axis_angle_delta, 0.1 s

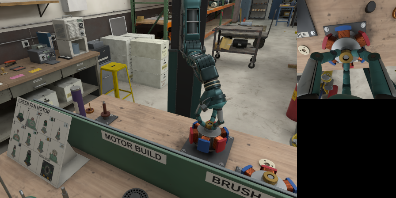R 514 106 900, -1 0 -100, -83 -55 0, 33, tips 0 -26 152, 20 12 152, -23 13 153. Base. Camera 1219 -12 1383, -87 -17 -47, -17 98 -3

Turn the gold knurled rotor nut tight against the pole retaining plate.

position: 0.1 0.1 0.0; rotation: -0.07 -0.02 1.00 6.5; gripper: 3.6; thumb: 0.0 -0.2 0.0; index: 0.1 0.1 0.0; middle: -0.1 0.1 0.0
base: 0.0 0.0 0.0
